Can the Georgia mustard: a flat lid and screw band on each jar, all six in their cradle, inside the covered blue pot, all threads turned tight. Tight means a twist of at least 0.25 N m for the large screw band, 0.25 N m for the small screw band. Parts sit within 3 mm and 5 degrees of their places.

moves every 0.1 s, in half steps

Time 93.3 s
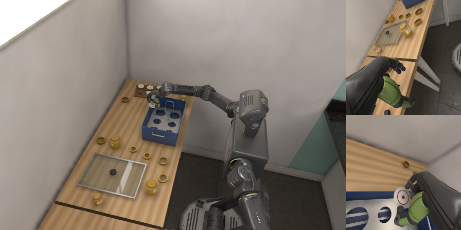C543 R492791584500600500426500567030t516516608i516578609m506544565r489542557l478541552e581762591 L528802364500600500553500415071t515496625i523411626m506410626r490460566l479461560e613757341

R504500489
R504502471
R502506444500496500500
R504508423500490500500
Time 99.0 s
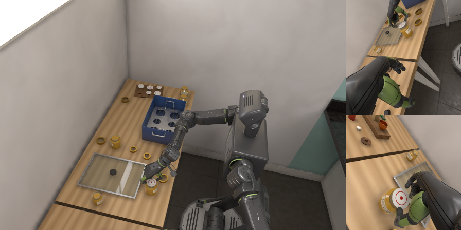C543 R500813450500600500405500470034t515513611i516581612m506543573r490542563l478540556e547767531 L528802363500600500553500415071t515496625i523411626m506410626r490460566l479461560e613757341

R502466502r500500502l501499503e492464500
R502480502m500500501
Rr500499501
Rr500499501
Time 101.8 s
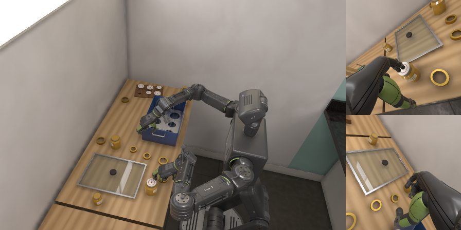C543 R488785513500600500405500470034t515513611i516581612m506543574r490540566l479539559e562750576 L517804454500600500600500501083t514502625i523404626m506404626r490460566l479461560e533741377

R502498500 L502504565500474500500
L494512577500470500500e453512614
L494528575500470500500e462522610
Re497504497 L496546558500474500500e476536589
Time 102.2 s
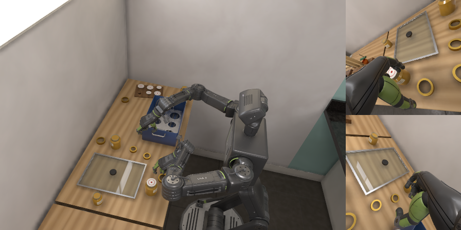C543 R488785514500600500405500470034t515513611i516581612m506543574r490540566l479539559e562750576 L516809469500600500598500522083t514502625i523404626m506404626r490460566l479461560e523744399

L499560533500480502500e488540558
L502568508500486500500
L502552500
L502536498
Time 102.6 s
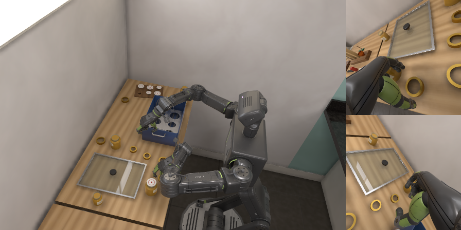C543 R488785513500600500405500470034t515513611i516581612m506543574r490540566l479539559e562751576 L516822472500600500595500530083t515502625i523404626m506404626r490460566l479461560e522753408

L502520498
hold
hold
L502498500
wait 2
L502498498
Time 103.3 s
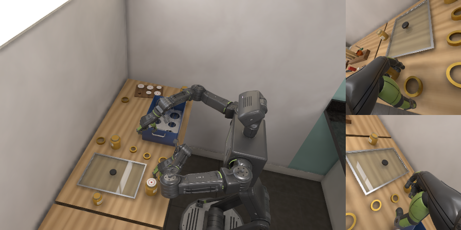C543 R488785513500600500405500470034t515513611i516581612m506543574r490540566l479539559e562751576 L516824472500600500595500530083t515502625i523404626m506404626r490460566l479461560e522754408

R503498497
hold
hold
hold
Re500494498 L504512499500498502500t500496500i500504500m500504500
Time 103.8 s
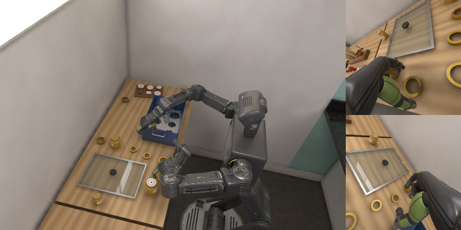C543 R488785513500600500405500470034t515513611i516581612m506543574r490540566l479539559e562751576 L516824471500600500595500530083t515502625i523404626m506404626r490460566l479461560e522754408

L504526499
L502534502t500499500i500501500m500499500
L504538499t500494500i500502500m500503499r500500499l500500499
L504526499t500501500i500499500m500500499r500499500l501500500
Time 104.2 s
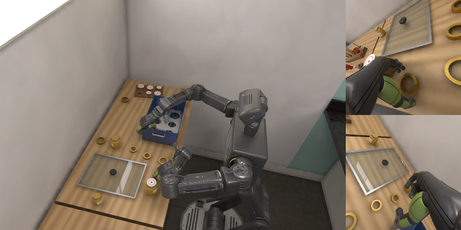C543 R488786513500600500405500470034t515513611i516581612m506543574r490540566l479539559e562751576 L516831472500600500595500531075t515497625i523408626m506408625r490460566l479461559e523758410

L504516499t501493500i500503500m500505499r500500499l500500499
L502508500t500502500i500501500m500500501r500500501l500500501
Lm500500501
hold
hold
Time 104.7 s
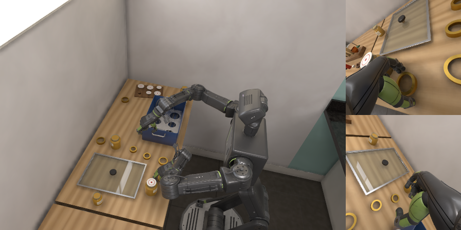C543 R488785513500600500405500470034t515513611i516581612m506543574r490540566l479539559e562751576 L516833472500600500595500531075t515498625i523409626m506409626r490460567l479461560e523760410

Lt500496500i500505500m500506500
Lt500490500i500511500m500512500
Li500511500m500512500r500500499
Lt500491500i500511500m500512500
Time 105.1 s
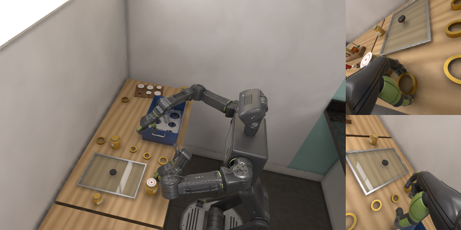C543 R488785513500600500405500470034t515513611i516581612m506543574r490540566l479539559e562751576 L516833472499600500595500531056t515490625i523419626m506420626r490460566l479461560e523760410

Lt500491500i500511500m500506500
L502494498t501496500i500501500m500502499l500500499
L502482498t501483498i499505499m500506497r500499498l500500498
L502464500t502472495i499510498m500512496r500500497l501500497
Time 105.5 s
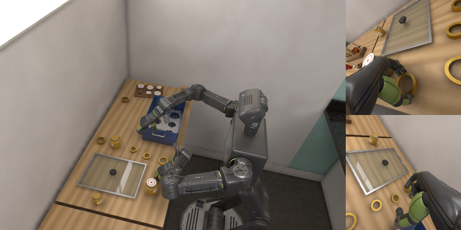C543 R488785513500600500405500470034t515513611i516581612m506543574r490540566l479539559e562751576 L516831472499600500595501531053t515488625i523421626m506421625r490460565l478461559e523759409

L502442500t502471494i499514497m500514496r500500497e495464495
L501422496500498500500t502469494i499518497m500518496r500500497l501499497e496454491
L496408489500494500500r500500497e498446482
L487402478500492500500t502469493r500500497l501499498
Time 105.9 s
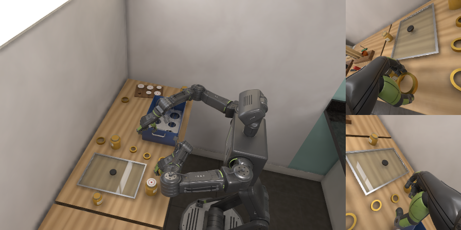C543 R488785513500600500405500470034t515513611i516581612m506543574r490540566l479539559e562751576 L515814470499600500594501534051t515488625i524422626m506422626r490460561l479460555e522750407

L476418462500492498500i498516497r500500497l500500498
L466438446500492500500
L457470432500492500500r500499497l500500498
L451494423500492500500e525490425
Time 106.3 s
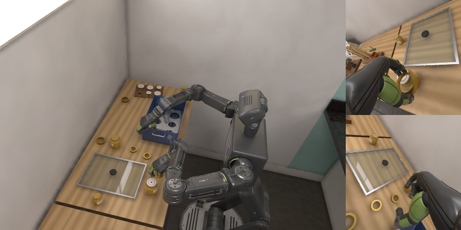C543 R488785513500600500405500470034t515513611i516581612m506543574r490540566l479539559e562751576 L507804458500600500592500539051t515488624i524422625m506422626r490459558l479460553e525742394

L451506427500492500500
L458508439500494500500r500499499l500499499
L472510455
L481504469
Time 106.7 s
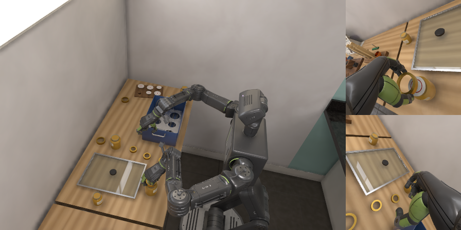C543 R488786513500600500405500470034t515513611i516581612m506543574r490540566l479539559e562751576 L499806446500600500591500542051t515488624i524422625m506422626r490458557l478459552e530742382

L493502485r499499499l500499499
L499500496
hold
hold
R510494492500504500500t500496508i499509512
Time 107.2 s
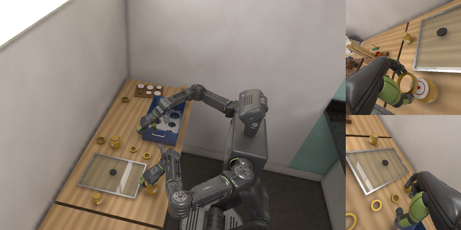C543 R488785513500600500405500470034t515513611i516581612m506543574r490540566l479539559e562751576 L498806445500600500591500542051t515488624i524422625m506422626r490458556l478458551e531743380

R519494482500510500500t500486514i499519514
R524506480500522500500t498481512i500516510
R529520483500536500500t498486505
R534528489498548500500t501493500i501503499
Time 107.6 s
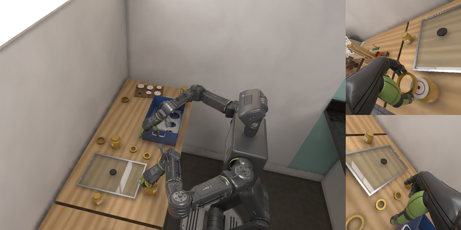C543 R492787509500600500401500485062t514494625i515600626m506543574r490540566l479539559e561751575 L498806445500600500591500542051t515488624i524422625m506422626r490458556l478458551e531743380

R537532492496556501500t501496499
R539532492494558501500i500503499e488516482
R536532488490558502500e488520480
R535532480482556504500e490532480
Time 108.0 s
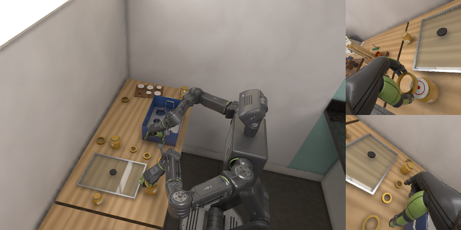C543 R500794507498600495404500526066t515491624i515600626m506543574r490540566l479539559e559755571 L498806445500600500591500542051t515488624i524422625m506422626r490458556l478458551e531743380

R533532470475554509500e491540477
R530534459469546517500
R527534447462538523500
R523536438457528530500
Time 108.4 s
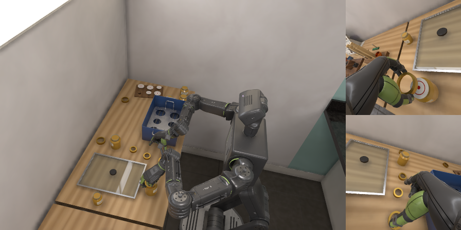C543 R505802498483595476418500557066t515491624i515600625m506543574r490540566l479539559e559766567 L498806445500600500591500542051t515488624i524422625m506422626r490458556l478458551e531743380

R519536428456520534500
R518538421455512536500
R517538417453508539500e524580468
R517538417455506540500e527578464
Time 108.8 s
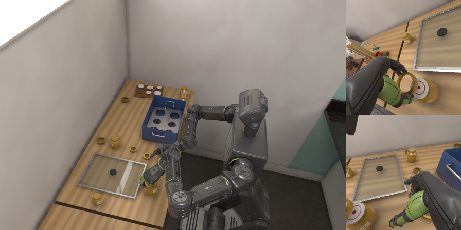C543 R508809480457575450425501566066t515491624i515600625m506543574r490540566l479539559e563783561 L498806445500600500591500542051t515488624i524422625m506422626r490458556l478458551e531743380

R516538421457504538500
R514540432464500532500e546586459
R513540448473500526500e558586463
R512536469485500516500e555568470
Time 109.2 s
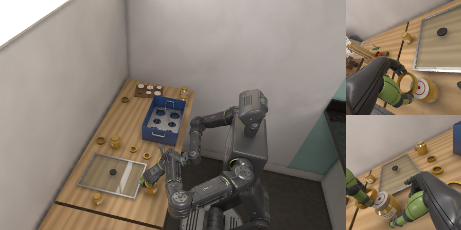C543 R510817464442548434426501567066t515491624i515600625m506543574r490540566l479539559e572801552 L498806444500600500591500542051t515488624i524422625m506422626r490458556l478458551e531743380

R507528486493500508500e543546481
R503514495e525522491
hold
hold
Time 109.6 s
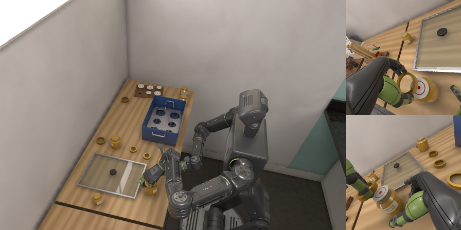C543 R511821462440544433425500567066t515491624i515600625m506543574r490540566l479539559e578807549 L498806445500600500591500542051t515488624i524422625m506422626r490458556l478458551e531743380

R500500502 L502498502
hold
hold
Ri501503499m500500504
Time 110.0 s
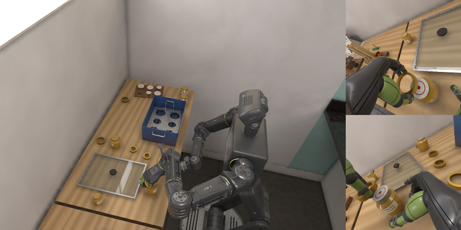C543 R511821462440544433426500567066t515491624i515600625m506543574r490540566l479539559e578807549 L498806445500600500591500542051t515488624i524422625m506422626r490458556l478458551e531743380

Rt500499500i504504499m499502520
Rt500498500i507505499m499522542
Rt500498500i507505499m500555545
Rm501553529
